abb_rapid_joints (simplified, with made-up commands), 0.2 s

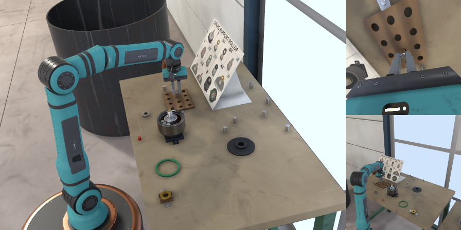R joints -29 1 105 0 74 -54, 583 295 46, 0 0 -100, -99 12 0, 14. Base. Camera 344 -1288 1063, 11 80 -59, 98 -20 -10
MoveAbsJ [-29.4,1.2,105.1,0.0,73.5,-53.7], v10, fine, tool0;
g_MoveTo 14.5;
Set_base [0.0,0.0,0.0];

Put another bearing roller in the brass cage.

MoveAbsJ [-27.7,-1.6,103.8,0.0,77.8,-57.0], v200, fine, tool0;
g_MoveTo 0.5;
Set_base [0.0,-0.2,0.0];
